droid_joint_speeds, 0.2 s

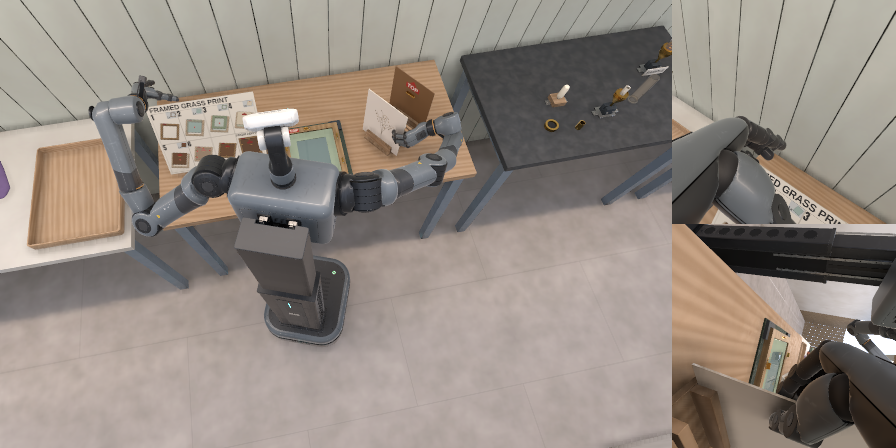R joints 44 55 -71 35 -28 95 -20, 562 -316 127, 45 71 -55, -85 52 -3, 1, tips 17 38 124, 24 56 125, 6 55 125, -13 53 121. L joints -27 45 75 126 -107 89 -112, 352 489 470, 63 -40 -66, -41 -90 14, 96, tips 17 13 122, 29 -106 123, 6 -107 125, -18 -107 121. Torso joints 813. Base. Camera -449 -226 1529, 38 6 -92, 17 -99 0

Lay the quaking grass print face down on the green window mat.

[0.01, 0.22, 0.08, 0.33, -0.01, -0.06, 0.16, 1.00, 0.002, 0.047, -0.012, -0.001, 0.002, -0.006, 0.000, -0.009, -0.002, 0.000, 0.000, 0.000, 0.00, -0.01, 0.01, 0.00, 0.00, 0.00, -0.01, 0.00, 0.000, 0.000, 0.000, 0.000, 0.000, 0.000, 0.000, 0.000, 0.000, 0.000, 0.000, 0.000, 0.000, 0.000, 0.000, 0.00]
